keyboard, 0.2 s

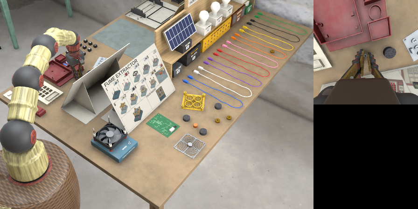R -456 1501 1744, 0 100 0, 77 0 63, 10. Base. Camera 2323, 0 70 71, 100 0 0

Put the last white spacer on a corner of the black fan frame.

> r5 x10
